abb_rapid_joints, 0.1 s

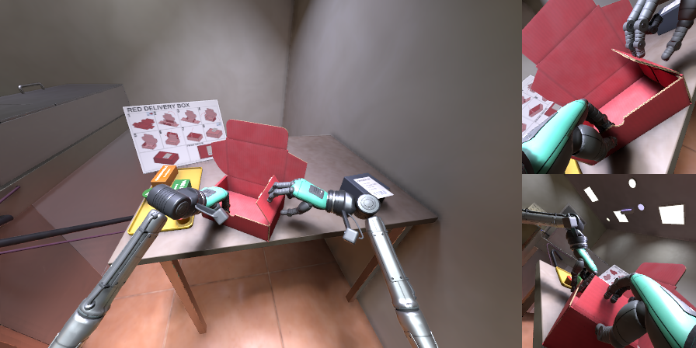R joints 14 17 8 111 85 -67 -55, 512 -141 925, 38 60 -70, 38 59 71, 43, tips 15 17 124, 23 75 125, 6 76 125, -10 40 66, -22 39 59. L joints 36 17 -31 109 26 -74 8, 547 23 872, 16 -10 -98, -83 52 -19, 0, tips 15 -40 124, 24 -51 126, 6 -52 125, -10 -43 56, -22 -41 51. Torso joints 219. Base. Head -10 26. Camera 157 -17 1287, 81 -16 -56, -18 -98 3
T_ROB_R: MoveAbsJ [14.2,17.2,8.0,110.8,85.3,-66.8,-55.3], vmax, fine, tool0;
T_ROB_R: g_MoveTo 43.3;
T_ROB_R: Set_thumb [15.3,17.5,124.1];
T_ROB_R: Set_index [23.4,75.1,124.6];
T_ROB_R: Set_middle [6.2,76.5,124.7];
T_ROB_R: Set_ring [-10.1,40.4,66.1];
T_ROB_R: Set_little [-21.7,38.7,59.5];
T_ROB_L: MoveAbsJ [36.3,17.0,-31.2,108.6,25.9,-73.6,8.0], vmax, fine, tool0;
T_ROB_L: g_MoveTo 0.0;
T_ROB_L: Set_thumb [14.7,-40.2,123.7];
T_ROB_L: Set_index [24.5,-51.1,125.9];
T_ROB_L: Set_middle [5.9,-51.6,124.6];
T_ROB_L: Set_ring [-10.3,-42.9,55.9];
T_ROB_L: Set_little [-21.8,-41.5,51.2];
Set_torso [218.6];
Set_base [0.0,0.0,0.0];
Set_head [-10.2,25.7];

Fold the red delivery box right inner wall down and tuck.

T_ROB_R: MoveAbsJ [15.7,17.3,5.5,109.5,82.6,-66.1,-54.6], vmax, fine, tool0;
T_ROB_R: g_MoveTo 43.9;
T_ROB_R: Set_thumb [15.4,17.6,124.1];
T_ROB_R: Set_index [23.6,76.7,124.6];
T_ROB_R: Set_middle [6.2,76.5,124.8];
T_ROB_R: Set_ring [-10.1,39.7,66.0];
T_ROB_R: Set_little [-21.2,38.9,59.0];
T_ROB_L: MoveAbsJ [35.8,17.1,-31.6,107.4,25.9,-73.0,7.6], vmax, fine, tool0;
T_ROB_L: g_MoveTo 0.5;
T_ROB_L: Set_thumb [21.5,-79.6,100.6];
T_ROB_L: Set_index [16.8,-28.3,114.0];
T_ROB_L: Set_middle [4.5,-33.2,113.5];
T_ROB_L: Set_ring [-10.1,-42.4,56.0];
T_ROB_L: Set_little [-21.2,-40.9,51.6];
Set_base [0.0,0.1,0.0];
Set_head [-10.0,25.8];
